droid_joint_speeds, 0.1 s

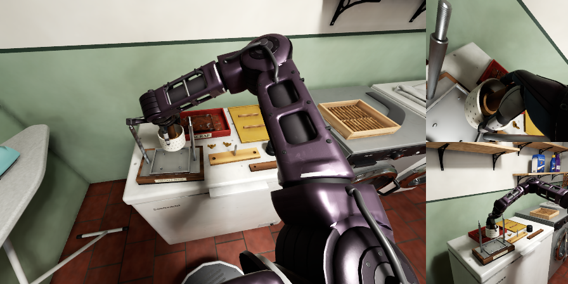R joints 112 28 -123 101 66 -70 104, 567 -117 174, 0 -1 -100, 91 -42 0, 81, tips 13 -9 103, 18 89 103, 4 90 104, -10 88 103, -24 83 88. Torso joints 699. Base. Head -30 46. Camera 121 -42 571, 59 -35 -73, -50 -86 0

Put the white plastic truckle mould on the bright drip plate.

[-0.30, -0.20, -0.02, 0.08, -0.28, -0.08, 0.43, 0.12, 0.000, 0.000, 0.000, 0.000, 0.000, 0.000, 0.000, 0.000, 0.000, 0.000, 0.000, 0.000, 0.000, 0.000, 0.000, 0.000, 0.000, 0.000, 0.00, 0.00, 0.00]
